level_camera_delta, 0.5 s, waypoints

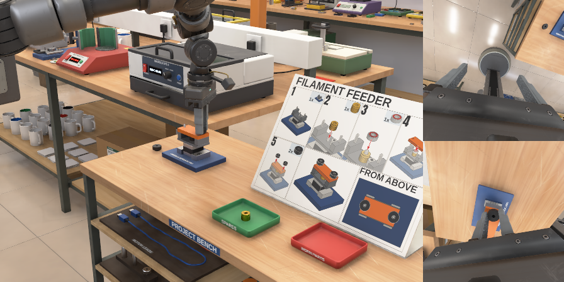R -31 493 1374, 0 100 0, -34 0 -94, 23. L -460 263 1510, 0 100 0, 73 0 -68, 110. Base. Camera 596, 0 36 93, 100 1 0

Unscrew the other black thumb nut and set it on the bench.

R499499500500504500511 L499500500 B500500500
